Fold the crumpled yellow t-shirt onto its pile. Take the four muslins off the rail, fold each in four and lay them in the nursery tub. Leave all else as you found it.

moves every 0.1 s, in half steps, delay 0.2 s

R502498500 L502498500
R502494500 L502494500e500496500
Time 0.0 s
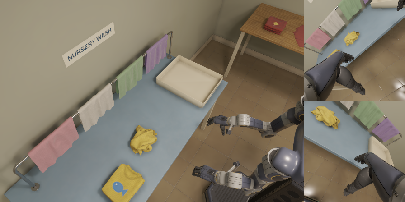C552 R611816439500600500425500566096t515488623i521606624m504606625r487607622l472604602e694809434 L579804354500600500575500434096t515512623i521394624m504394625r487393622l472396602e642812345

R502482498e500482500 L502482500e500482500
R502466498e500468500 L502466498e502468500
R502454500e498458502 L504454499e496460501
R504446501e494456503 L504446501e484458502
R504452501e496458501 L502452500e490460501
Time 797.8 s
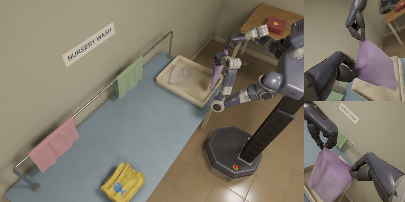C552 R636747563470595506407469521000t515543625i524548625m507552626r490543556l478541551e703750614 L614755532485593534501534406000t516463625i526448626m507449626r490457556l478458551e616789469

R505554511 L500554502
R501552510500500498500 L495552503
R497550510 L494552503
R492552511500500498500 L492552501498498500500
R490552511 L490550503
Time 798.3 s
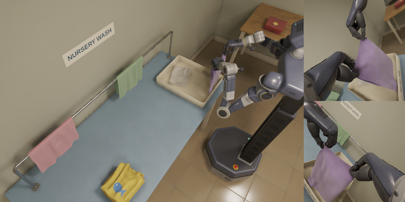C552 R636762565471595506407470520000t515543625i524548625m507552626r490543556l478541551e713762613 L614769534485593533502533406000t516463625i527448626m507449626r490457556l478458551e629800464

R484550514500502498500e521544483 L483548506498498500500
R479548519501502496500e517538482 L479546509496498499500
R473540522501502496500e512524488 L474538513496498497500
R468532524501502496500e505512495 L470528514498498498500
R464524529 L465522519498498500500
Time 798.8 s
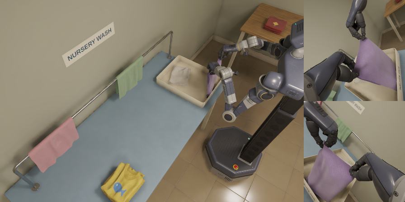C552 R631775569473596505406473521000t515543625i524548625m507552627r490543556l478541551e718772609 L609781537485594530504531405000t516463625i527448626m507449626r490457556l478458551e638804461

R459518533501502496500 L460516523498496500500
R457516534501502496500 L458514525498496500500
R455516532 L457516522498498500500
R457518532500502498500 L459518523498498500500
R459520531501502496500e484492502 L461520521498496500500
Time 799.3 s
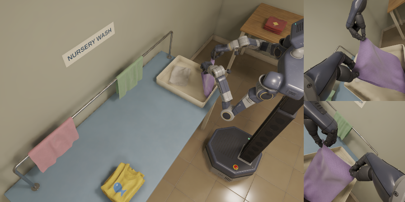C552 R620780577476597505406476522000t515543625i524548625m507552627r490543556l478541551e715772608 L599786545485595528506529404000t516463625i527448626m507449626r490457556l478458551e634802464

R461522531e484490502 L461520521498496500500
R461524531500502498500 L461520521498498500500
R461526531501502496500 L461524521498498500500
R464524529 L463522519498498500500
R479514519 L477514509
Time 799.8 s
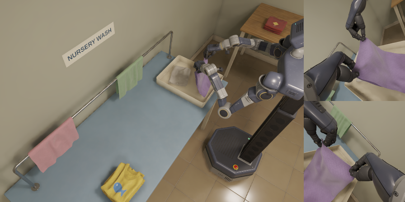C552 R608786584480598504405479523000t515543625i524548625m507552627r490543556l478541551e710770608 L589791552486596525509526404000t516463625i527448626m507449626r490457556l478458551e629799466

R495506509
hold
L499500494
hold
hold
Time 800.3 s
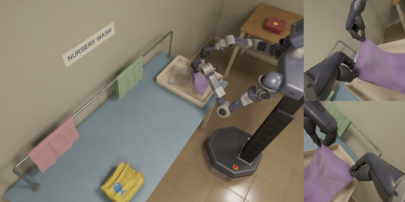C552 R605788586480598505405479523000t515543625i524548625m507552627r490543556l478541551e709771608 L586793554485596525509526404000t516463625i527448626m507449626r490457556l478458551e628799467

hold
hold
L499502494
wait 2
R487516518500500498500 L484514510498498500500
R471530532501500496500 L472528524
R467536538501502496500 L470536528498498500500
